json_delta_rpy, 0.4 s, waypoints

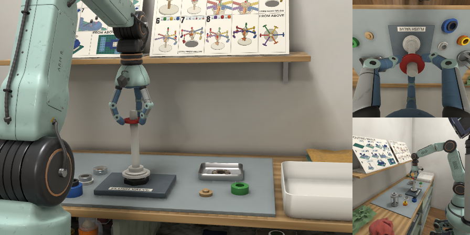R 436 1 209, 0 1 -100, 41 91 1, 48, tips 0 -30 145, 28 17 146, -29 18 145. Base. Camera -663 -463 450, 94 29 -20, 29 -96 -3

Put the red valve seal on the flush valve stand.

{"arm": {"position": {"x": 0.0, "y": 0.0, "z": -41.7}, "rotation": {"roll": -0.1, "pitch": 0.3, "yaw": 0.0}, "grip": 0.24, "thumb": {"thumb_x": 0.0, "thumb_y": 25.2, "thumb_z": -11.3}, "index": {"index_x": -36.6, "index_y": -16.6, "index_z": -20.0}, "middle": {"middle_x": 36.3, "middle_y": -20.2, "middle_z": -21.1}}}
